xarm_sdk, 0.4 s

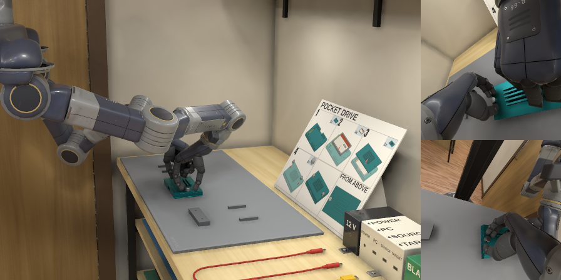R 503 -12 41, -1 0 -100, -89 46 1, 23, tips 14 28 124, 24 65 125, 7 65 126, -10 40 66, -21 39 59. L 500 107 41, 1 0 -100, -97 -23 -1, 22, tips 15 -28 124, 24 -65 125, 7 -65 125, -10 -41 65, -21 -39 60. Base. Camera 110 -1536 575, 28 93 -25, 96 -29 0
right.set_servo_cartesian([503.0, -11.7, 41.0, 179.5, 0.1, -117.6])
right.set_gripper_position(199)
right.move_thumb(14.5, 27.7, 124.3)
right.move_index(23.7, 65.2, 125.4)
right.move_middle(6.6, 65.3, 125.6)
right.move_ring(-9.8, 40.3, 65.9)
right.move_little(-21.5, 38.8, 59.5)
left.set_servo_cartesian([500.3, 107.4, 40.7, -179.6, -0.4, -76.8])
left.set_gripper_position(193)
left.move_thumb(14.9, -28.3, 124.2)
left.move_index(24.0, -65.2, 125.1)
left.move_middle(6.6, -64.9, 125.0)
left.move_ring(-9.6, -40.7, 65.4)
left.move_little(-21.3, -38.8, 59.7)
base.move(0.0, 0.0, 0.0)

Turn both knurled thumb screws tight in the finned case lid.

right.set_servo_cartesian([500.4, -11.1, 38.2, 179.6, -0.1, -117.7])
right.set_gripper_position(108)
right.move_thumb(15.5, 32.7, 124.3)
right.move_index(23.7, 60.2, 125.4)
right.move_middle(6.6, 59.3, 125.6)
right.move_ring(-9.9, 39.8, 66.3)
right.move_little(-21.2, 38.6, 58.7)
left.set_servo_cartesian([499.4, 108.2, 39.0, -179.8, -0.2, -77.0])
left.set_gripper_position(117)
left.move_thumb(14.9, -32.3, 124.2)
left.move_index(24.0, -61.2, 125.1)
left.move_middle(6.6, -59.6, 125.0)
left.move_ring(-9.6, -40.8, 64.9)
left.move_little(-21.1, -38.8, 59.7)
base.move(0.1, 0.0, 0.0)
